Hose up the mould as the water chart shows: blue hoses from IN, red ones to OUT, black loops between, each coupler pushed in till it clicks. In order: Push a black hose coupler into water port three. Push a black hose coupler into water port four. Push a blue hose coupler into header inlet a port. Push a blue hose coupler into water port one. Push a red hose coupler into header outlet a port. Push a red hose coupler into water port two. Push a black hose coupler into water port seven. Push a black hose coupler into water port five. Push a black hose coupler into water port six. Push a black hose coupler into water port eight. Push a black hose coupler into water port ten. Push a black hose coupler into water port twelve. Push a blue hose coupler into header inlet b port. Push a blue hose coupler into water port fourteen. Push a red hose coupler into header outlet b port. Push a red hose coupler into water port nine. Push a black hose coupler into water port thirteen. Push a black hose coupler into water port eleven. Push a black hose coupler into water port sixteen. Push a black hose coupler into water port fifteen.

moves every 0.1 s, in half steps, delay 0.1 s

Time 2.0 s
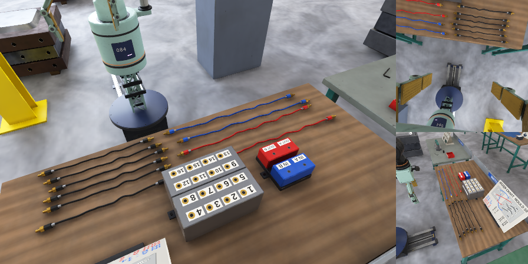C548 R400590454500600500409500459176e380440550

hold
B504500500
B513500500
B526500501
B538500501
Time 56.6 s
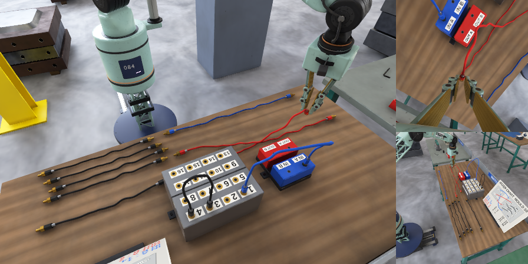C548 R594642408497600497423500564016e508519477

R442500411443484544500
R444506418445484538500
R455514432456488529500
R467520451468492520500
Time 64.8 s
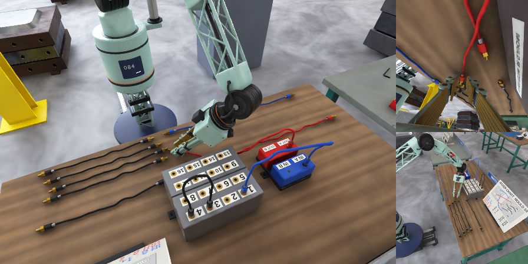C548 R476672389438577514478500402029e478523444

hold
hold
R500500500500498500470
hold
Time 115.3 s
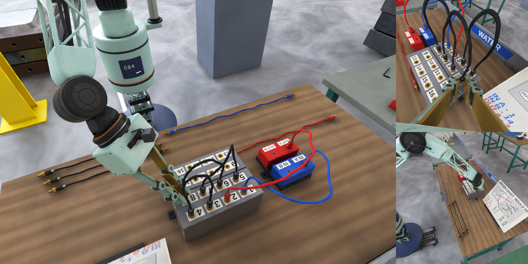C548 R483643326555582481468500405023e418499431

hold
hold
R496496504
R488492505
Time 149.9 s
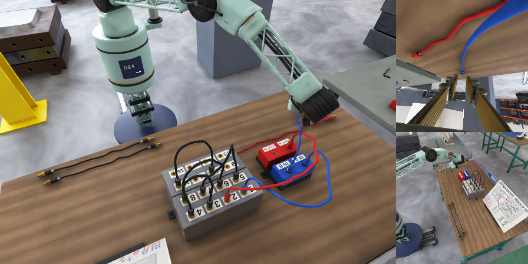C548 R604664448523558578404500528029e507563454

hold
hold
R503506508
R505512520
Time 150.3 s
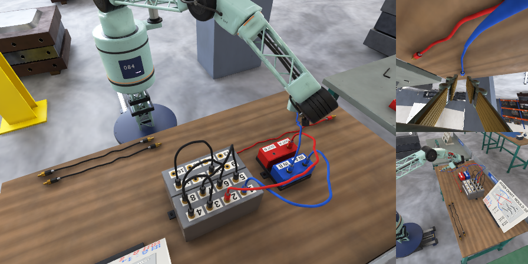C548 R604664448524558578404500529029e507562454

R508520533
R511524539500502500500
R511528539
R510528533
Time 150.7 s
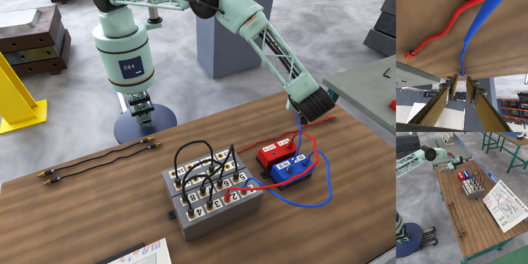C548 R606668455524557578404500529029e509561457

R507520519
R503512510
R502504504
hold
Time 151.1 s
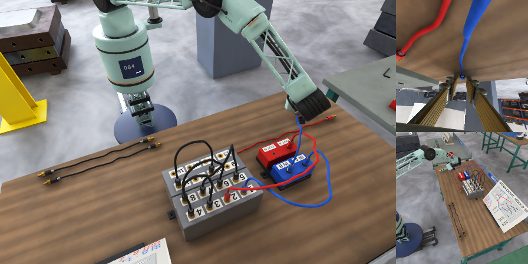C548 R607672460524557578405500530029e511562459

hold
R500500500500500500470
hold
hold
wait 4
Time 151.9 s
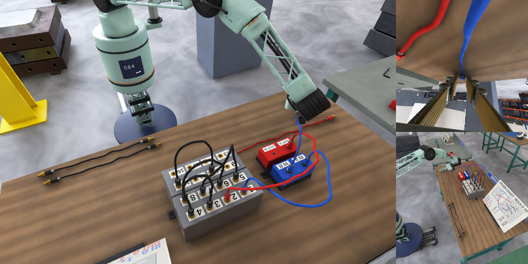C548 R607673460524557578405500530029e511562459

hold
hold
hold
hold
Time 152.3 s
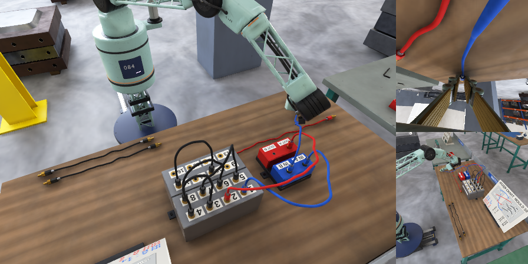C548 R607673460524557578405500530016e511562459

hold
R494492498
R486484493498498500500
R469472480490490501500
R450464466482482505500
R428460449469470508500
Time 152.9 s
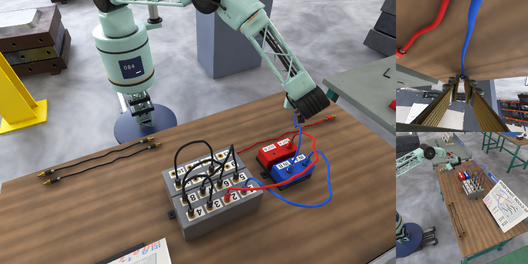C548 R603669457521560577403501526016e509554458

R413460435459460507500
R403462427453452507500
R401464423450448504500
R402464421448446500500
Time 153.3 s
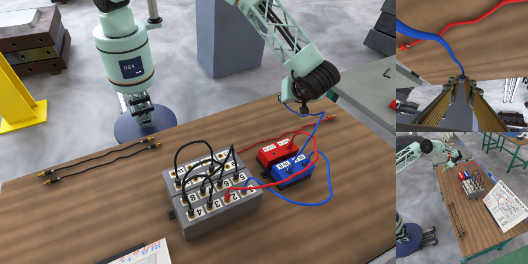C548 R584661443503580560400504498016e504534462

R402464421450444496500
R402464419454440493500
R404464417461440491500
R406464417467438488500
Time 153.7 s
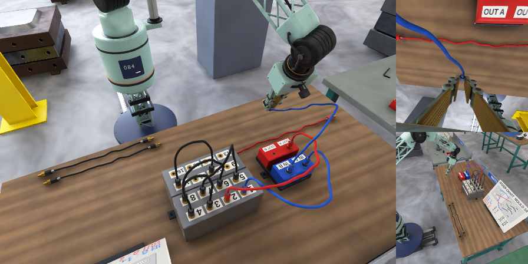C548 R563654426492595531410506458016e494509468

R406464419471438484500
R410466421473444482500
R412468421475450480500
R414470419478460478500
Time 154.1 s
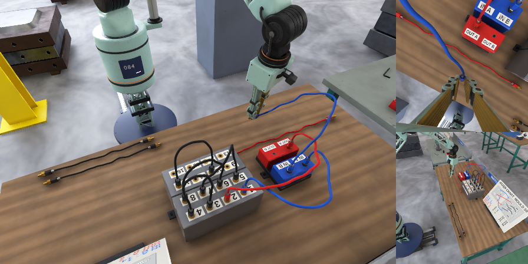C548 R544647409498600509437505423016e478490469

R416472420480472474500
R418472420482484471500
R420474420484492471500
R425476424486494473500
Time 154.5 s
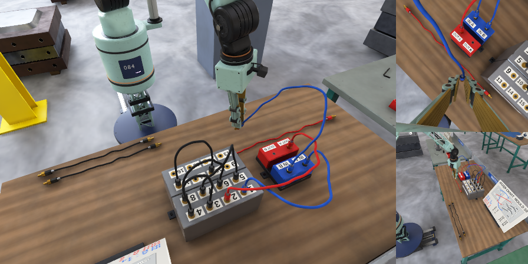C548 R526641392517598496453504412016e457478466

R433478431486496475500
R440482439488496477500
R446484444490496477500
R448484446490496477500
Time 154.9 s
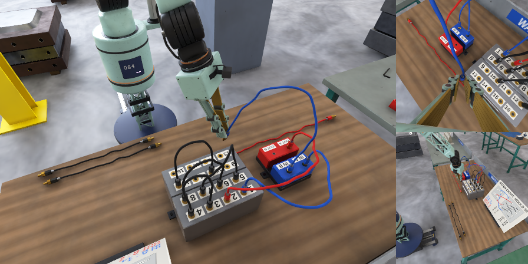C548 R512637377535593488458504410016e442475460

R448484448490496479500
R450486446490498479500
R454492448492498479500
R463502457493496481500
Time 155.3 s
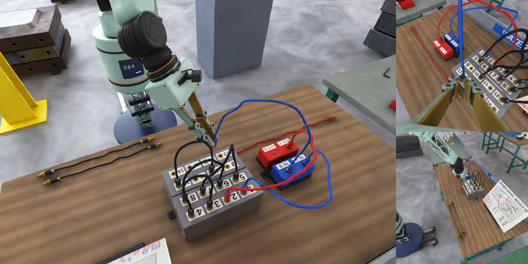C548 R501634366549586483460504408016e430475454

R474510470495498488500
R487516483496500494500
R496514494
hold
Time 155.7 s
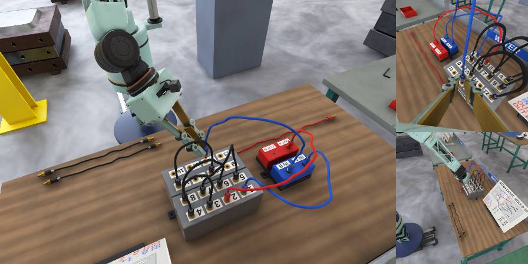C548 R497636360556581482462505407016e426479449

hold
hold
R500500500
hold
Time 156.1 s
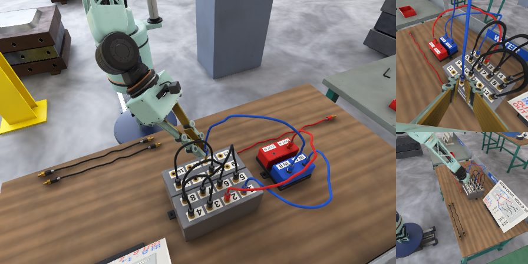C548 R497636360556581481462504408016e426479450

hold
R500508500498500500500
R498514502498502500500
R500516502
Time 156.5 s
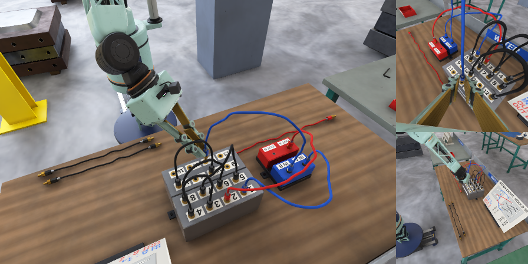C548 R496638360555581481462504408016e426479449

R500514500
R500514498
R500514498
R500516500
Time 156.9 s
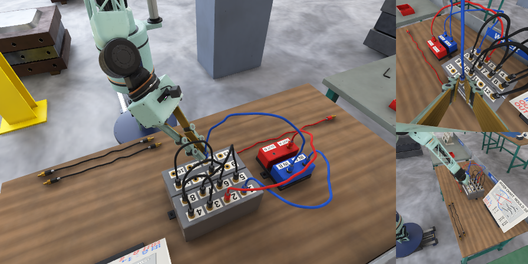C548 R496640360555581480461504408016e426480448

R500520502
R500522502500500500500
R500522502
R500526500
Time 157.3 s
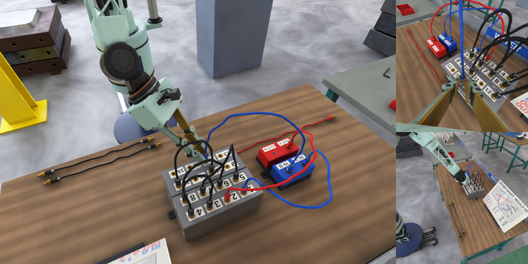C548 R496642360557580479461503408016e426482447

R502528502
hold
hold
R500510502
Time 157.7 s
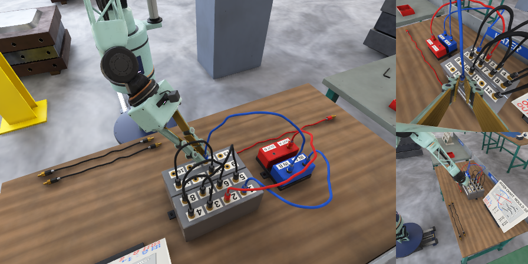C548 R496644360557579479461503408016e427483446

R500502500
R502500500
hold
hold
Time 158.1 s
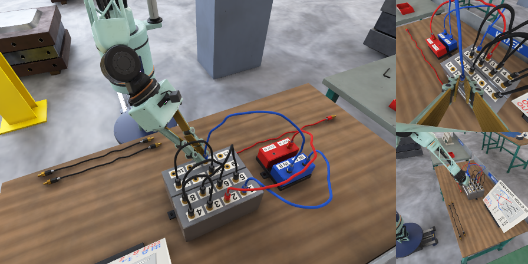C548 R496644360555581480461503408016e427482447

R500500500500500500510
hold
hold
hold
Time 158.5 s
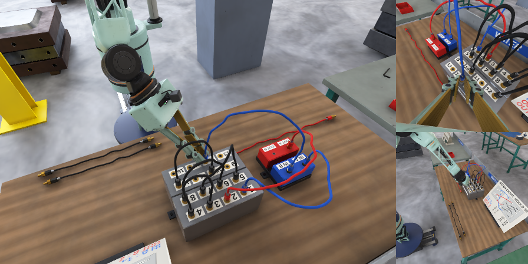C548 R496644360555581479461503408026e427482447

hold
hold
R496498502
R488492505
R481486513500498502500
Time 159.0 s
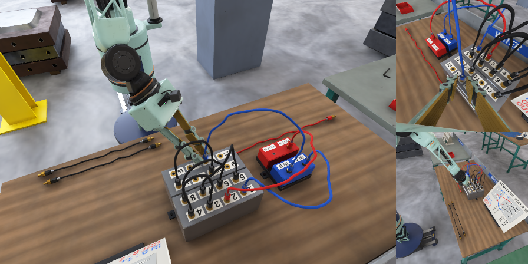C548 R495643361555581479461503408026e426482447

R476482522502494504500
R484486533505486510503
R493492540507480517500
R507500547508474523500
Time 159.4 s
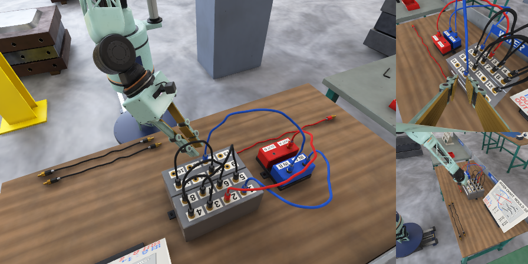C548 R492640366553583484467503405026e425478450

R514506551508470527500
R520510556508466533500
R524510560505464536500
R526512556503464538500
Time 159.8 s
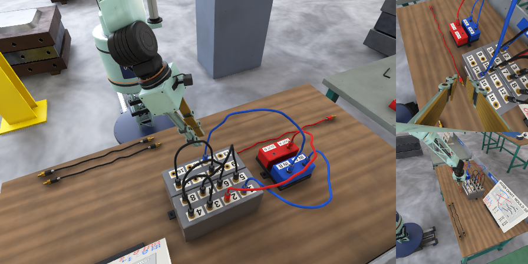C548 R495641377537593498489503401029e431477453

R527514548501464542500
R527516536497466546500
R528518524494470548500
R529518512490472551500
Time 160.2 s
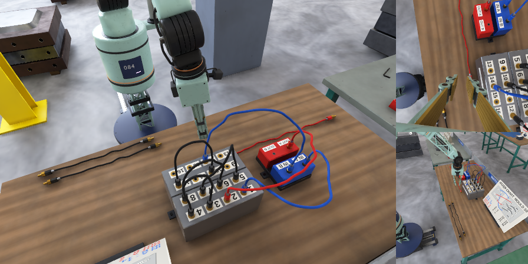C548 R501644387505600503516502401029e451480460

R532522506486470555500
R536522507482470557500
R536526503475470560500
R536528501471468562500
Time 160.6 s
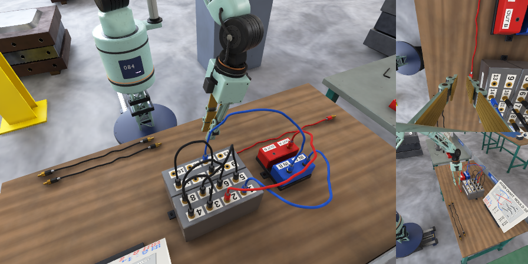C548 R507649388468594489537502407029e475493465

R536530499465468562500
R534530497464470559500
R531534494464474551500
R521538492469478540500
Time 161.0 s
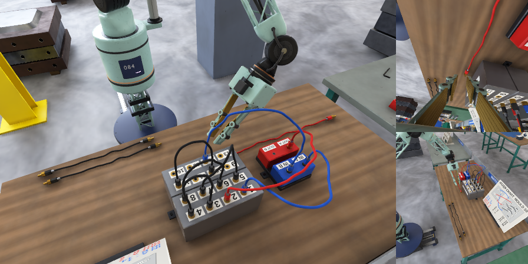C548 R513654388442573465553502415029e495507471

R505540490478484526500
R497538490487490515500
R493530491
R496520494
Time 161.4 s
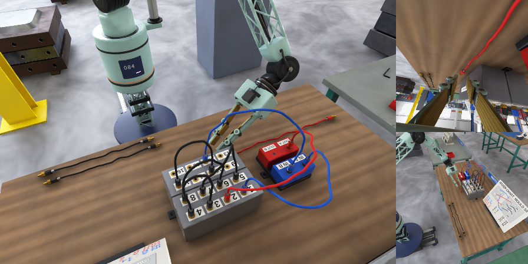C548 R513663385434558451560500420029e508524473

R498510498
hold
hold
R500500500
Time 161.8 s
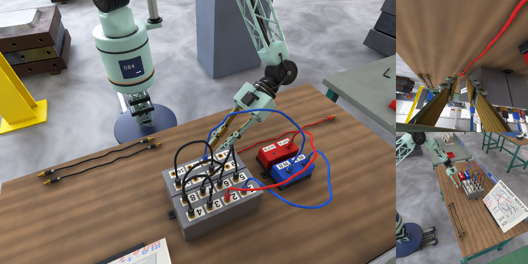C548 R513664385435557450560500420029e508525473

hold
R494504496498500502500
R491506491498502504500
R481514485495502508500
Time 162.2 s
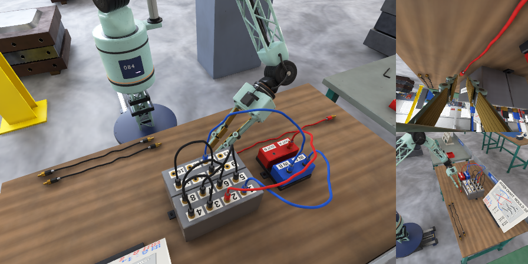C548 R512665384434556450560500420029e508526472

R472518478493502510500
R470526476491502509500
R470526476493502508500
R475524482
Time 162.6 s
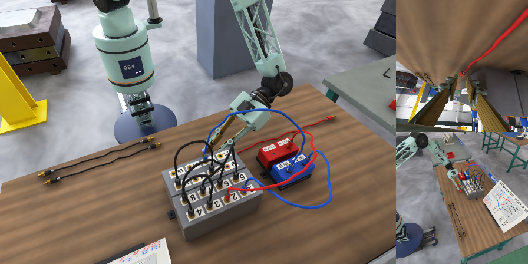C548 R506669379430550449558500419029e509534467

R481522487498500502500
R490514493
R494508496
hold
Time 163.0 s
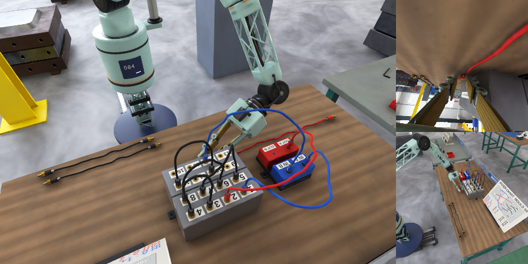C548 R503673377429549449558500419029e508537465

R498502500
hold
R500500500500500500470
hold
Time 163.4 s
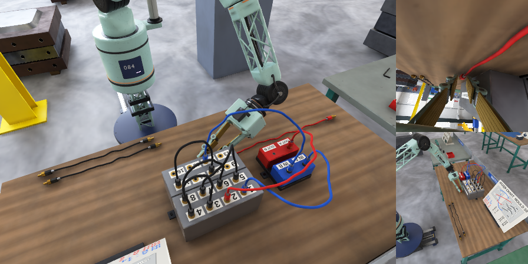C548 R503673377429549449558500419029e508537465

hold
hold
hold
hold
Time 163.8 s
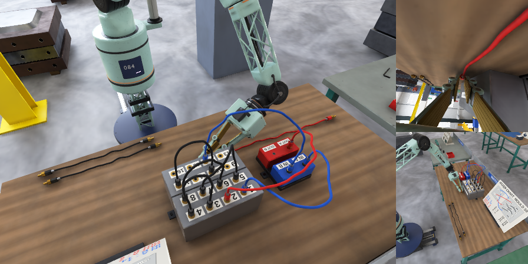C548 R503673377429549449558500419016e508537465

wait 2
R500492502
R498482504502502498500
R503470512507508490500
R510460521511516481500
R524452532518526469500
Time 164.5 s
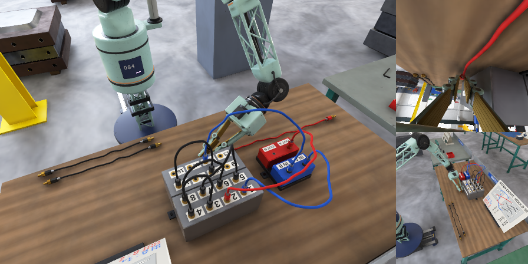C548 R503668379430553452556499417016e505529466

R536452535523534458500
R546456533526536450500
R552458528526534444500
R557460518523532438500
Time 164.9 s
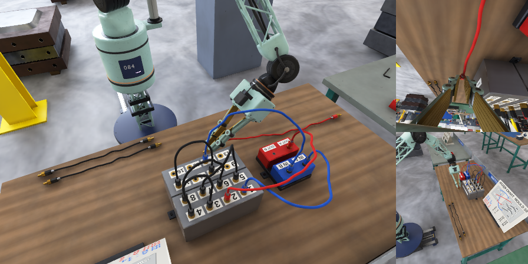C548 R511659386441577476536498407016e494512466

R562462509521528433500
R566464501517524431500
R567464495513524431500
R569466487509528430500
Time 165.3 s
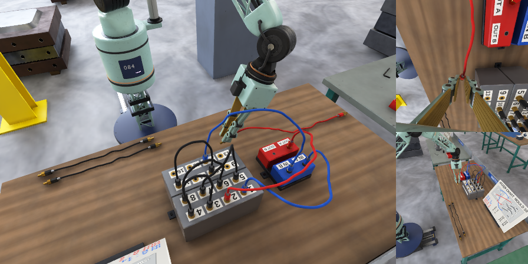C548 R525651388477597494517498401016e478497463

R572470479507532432500
R572474471503534438500
R568478469498536444500
R562480471494534451500
